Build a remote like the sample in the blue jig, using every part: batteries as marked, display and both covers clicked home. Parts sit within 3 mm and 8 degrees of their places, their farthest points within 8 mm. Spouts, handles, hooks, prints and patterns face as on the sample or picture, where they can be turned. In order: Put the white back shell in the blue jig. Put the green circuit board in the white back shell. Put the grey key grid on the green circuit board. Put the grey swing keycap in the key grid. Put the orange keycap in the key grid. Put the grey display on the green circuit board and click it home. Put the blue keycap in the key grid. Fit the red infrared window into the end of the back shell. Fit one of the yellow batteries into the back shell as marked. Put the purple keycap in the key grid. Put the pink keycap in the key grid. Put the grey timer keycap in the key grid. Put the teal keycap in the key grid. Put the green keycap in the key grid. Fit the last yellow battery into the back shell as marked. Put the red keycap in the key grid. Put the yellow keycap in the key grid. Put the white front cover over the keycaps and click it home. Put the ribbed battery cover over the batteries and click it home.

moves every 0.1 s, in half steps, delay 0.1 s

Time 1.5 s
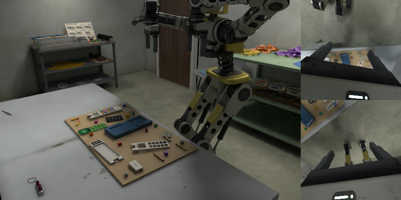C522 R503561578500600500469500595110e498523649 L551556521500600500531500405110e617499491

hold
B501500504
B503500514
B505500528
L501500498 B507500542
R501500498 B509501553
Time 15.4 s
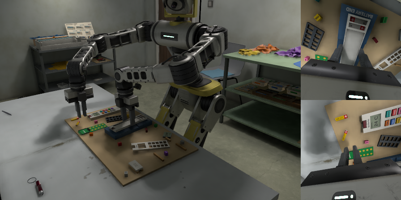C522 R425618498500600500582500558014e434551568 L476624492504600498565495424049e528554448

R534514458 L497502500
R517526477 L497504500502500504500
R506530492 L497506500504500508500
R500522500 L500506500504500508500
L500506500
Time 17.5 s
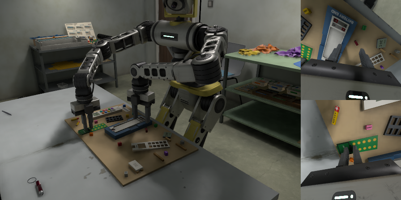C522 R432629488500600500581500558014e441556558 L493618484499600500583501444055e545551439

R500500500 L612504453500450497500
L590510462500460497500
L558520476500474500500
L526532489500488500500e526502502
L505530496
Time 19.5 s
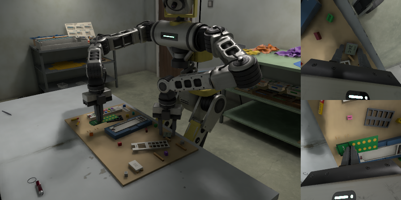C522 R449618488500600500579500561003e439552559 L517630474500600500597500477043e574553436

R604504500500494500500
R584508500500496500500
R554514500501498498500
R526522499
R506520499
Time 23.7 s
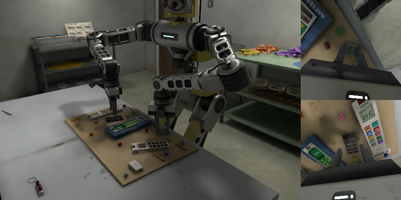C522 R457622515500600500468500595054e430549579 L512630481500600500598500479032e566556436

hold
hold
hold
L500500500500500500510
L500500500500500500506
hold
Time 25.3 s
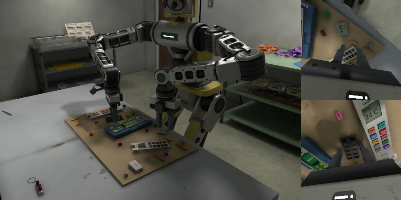C522 R457630515500600500468500595054e431553578 L514618464500600500577500437038e579547435

L511510428500560500500e525486503
L506520452500540500500
L503530480498520499500
L502530497
hold
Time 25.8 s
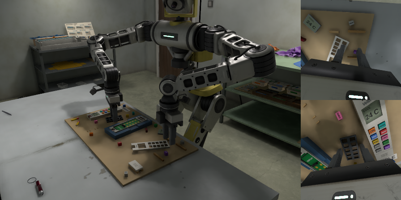C522 R456630515499600500468500595054e431553578 L517622448500600500541500409038e584545436

hold
hold
R500500500500500500478 L500500500500500500486
hold
hold
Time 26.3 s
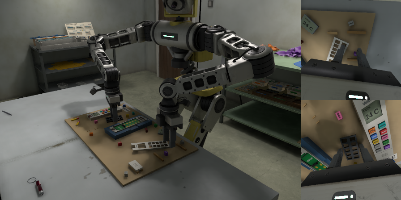C522 R457630515500600500468500595044e431553578 L517624448500600500541500409026e584546436

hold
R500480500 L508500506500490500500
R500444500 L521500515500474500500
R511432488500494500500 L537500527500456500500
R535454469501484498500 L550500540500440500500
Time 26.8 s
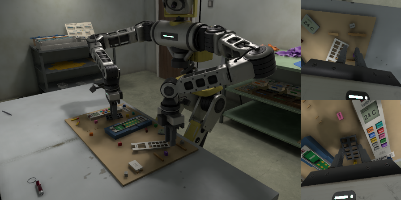C522 R456625515499600500468500595044e430550579 L519624449500600500549500413024e585546436

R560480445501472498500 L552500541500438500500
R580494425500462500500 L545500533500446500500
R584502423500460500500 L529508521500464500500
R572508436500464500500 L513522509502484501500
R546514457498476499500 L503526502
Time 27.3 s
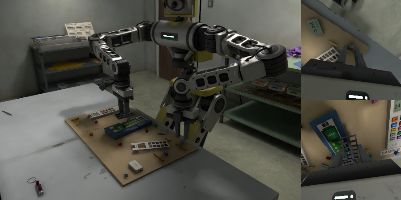C522 R472619500500600501444499583034e437549561 L530625458500600499583500444024e595546439

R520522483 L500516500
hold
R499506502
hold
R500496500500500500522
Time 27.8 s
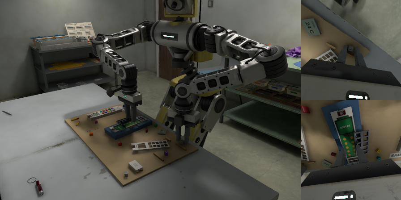C522 R478622494500600500436500577032e442551554 L530628458500600500584500446024e595547439

R500484500
R496478505497502498500
R484486515488506489500
R473494527480510480500
R469502532475512477500
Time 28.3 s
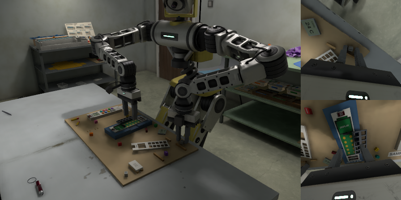C522 R477619496504600496437505578054e439550559 L531628458499600500584501445024e595547439

R474506525480512480500
R486512512490506490500
R498514503
R502510501500500500500
R500502500
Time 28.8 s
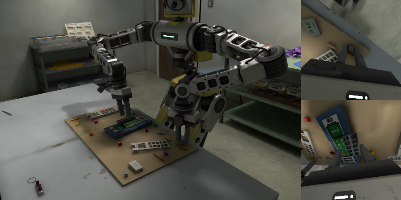C522 R472621501516597482445524580054e432554574 L530628458499600500584500446024e595547439

hold
hold
R500508500
R500516500
R500518500
R500514500
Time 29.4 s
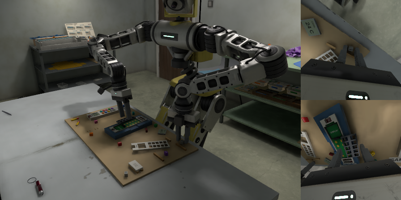C522 R472623501516597482445524580054e432555574 L530628458500600500584500445024e595547439

R500508500
hold
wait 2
R501500498
hold
hold
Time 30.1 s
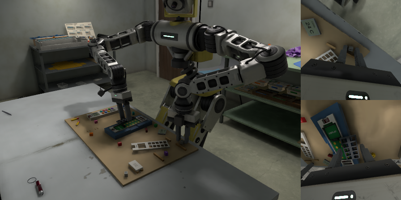C522 R472624501516597482445524580054e433556574 L530628458500600500584500445024e595547439

hold
R499500502500500500478
hold
hold
hold
R500490500
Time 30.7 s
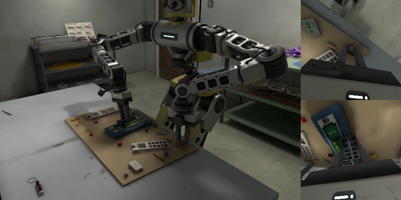C522 R472624501516597482445524580044e433556574 L530628458500600500584500445024e595547439

R500470500
R506464492506496505500
R519476481515492513500
R529492471522488521500
R533506469523488522500
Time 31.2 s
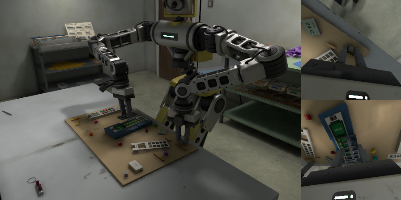C522 R475619498510599489441515579044e434552569 L530628458500600500584500446024e595547439

R525514476517492517500
R511522488507496510500
R501518498
R500510503
hold
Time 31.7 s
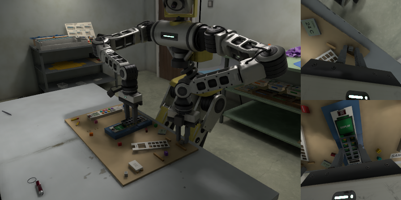C522 R479623494499600500436500577044e442551554 L530628458500600500584500445024e595547439

hold
hold
R500500500507500500500
R500502500513500499500
R500504500510500500500
R500506500
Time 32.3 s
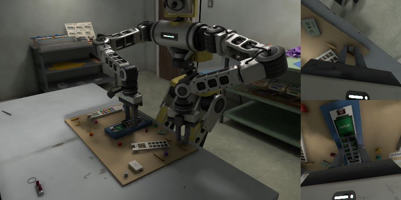C522 R479623494500600505436496576044e443552553 L530628458500600500584500445024e595547439

R501504498
R500502497
R500504497493500500500
R498506499488500499500
R499506502490500500500
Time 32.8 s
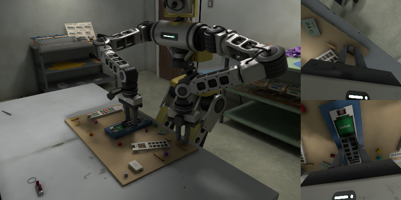C522 R479624494500600504436497577044e443552552 L530628458499600500584500445024e595547439

R499506502
hold
R500500500
hold
hold
R500500500500500500510 L500500500500500500486
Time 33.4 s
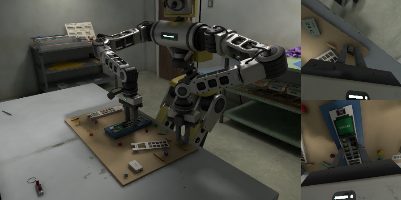C522 R479625494500600500436500577044e442553554 L530628458500600500584500445024e595547439

R500500500500500500505
hold
hold
R500488500
R500468500
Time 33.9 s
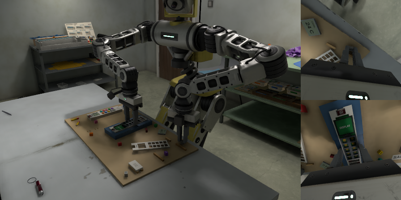C522 R479625494500600500436500577049e442553554 L530628458500600500584500445013e595547439

R485464494500506500500 L500480500
R457476484500520500500 L500444500
R425490470500536500500 L486434509500502500500
R396496458500550500500 L463454527500506500500
R380500451501558498500 L433480550500512500500
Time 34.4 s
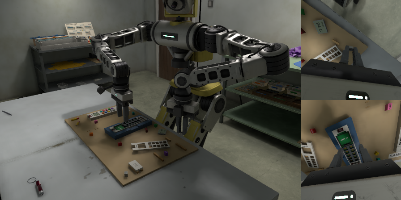C522 R467618490500600500451500587049e441549555 L528618460499600500583501445013e597544440

R376500449500560500500 L409494567500516500500
R390504454499554502500 L396500577500518500500e350518481
R410510464499542502500 L392500582500520500500
R442520474499528502500 L392500582500520500500
R474530488 L392500582502520501500
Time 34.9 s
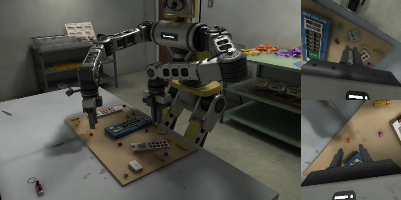C522 R439620479500600501496499600049e445551550 L503617479500600500574500432013e564549435

R495530496499502502500 L403502575502518501500
L421506561502514501500
L449512539499510502500
L478518516
L496516502
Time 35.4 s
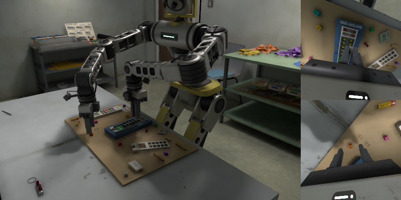C522 R437624478500600500499500600049e448554547 L483618494500600500564500423013e535553444

L500508500502500501500
L500502500
hold
hold
R500512500500502500471 L500502500
R500522500 L502506501
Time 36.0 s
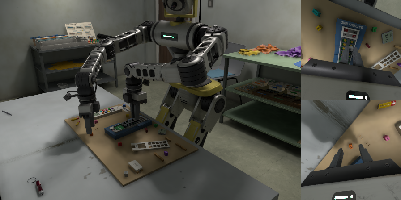C522 R437624478500600500499500600049e448554547 L483620494499600500564501423013e535554445

R500522500500502500500 L502514501
R500514500 L500518500
R500508500 L500514500
hold
hold
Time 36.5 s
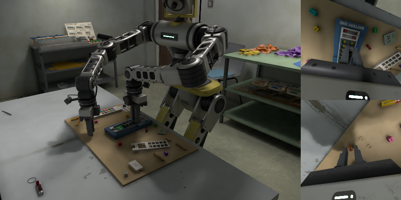C522 R437628478500600500500500600020e449556547 L483623494499600500564501423013e535555445

R500500500500500500488 L500500500500500500535
hold
hold
hold
L500496500
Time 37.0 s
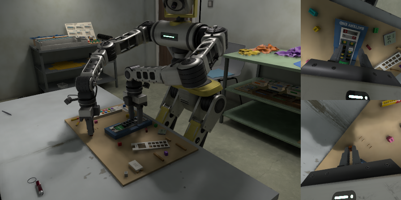C522 R437628478500600500500500600009e449556547 L483623494499600500564501423048e535555445

L500482500
R500494500 L504470498500504500500
R500462500 L520476490500518500500
R504432501500504500500 L543488479500536500500
R525440506500518500500 L568496468500556500500
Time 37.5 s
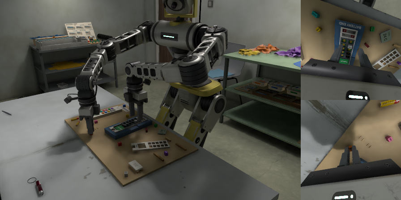C522 R437625478500600500500500600009e448554547 L485619494499600500560501420048e536553443

R554468515500534500500 L583498462500572500500
R583490522500554500500 L591500458500578500500
R601496528500568500500 L590502459500576500500
R610500529501576498500 L577508467500566497500e579482487
R609502528500574497500 L555514476500550497500e558486493
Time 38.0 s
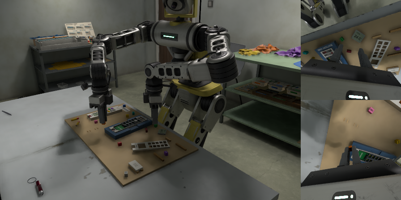C522 R454617482499600500536500593009e443549552 L506618484499600501502501400048e559548436

R593506526498564499500 L531524485498528499500
R570510519500548500500 L509530494
R537516510501528498500 L500522500
R513520502 L500510500
hold
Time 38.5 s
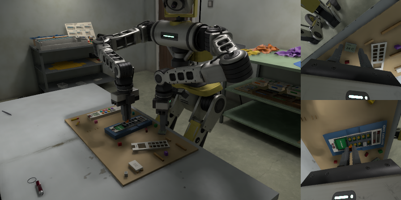C522 R475619487500600500576500565009e444551552 L514624480500600500478500402048e566549435

R500504500
hold
hold
hold
R500502500 L499516502
R500506497 L499530502
